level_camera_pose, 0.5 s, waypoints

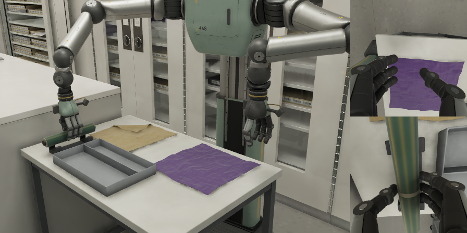R -443 594 1461, 0 100 0, 70 0 -72, 36, tips 0 -27 144, 23 26 146, 0 26 147, -23 26 147. L 262 524 1202, 0 100 0, -72 0 -69, 40, tips 0 30 145, 23 -28 147, 0 -28 147, -23 -28 147. Base. Camera 662, -1 34 94, 100 2 0
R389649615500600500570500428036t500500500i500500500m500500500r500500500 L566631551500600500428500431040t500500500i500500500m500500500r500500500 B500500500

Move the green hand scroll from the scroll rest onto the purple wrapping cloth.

R406637610500600500582500442021t500510498i500495499m500495499r500494498
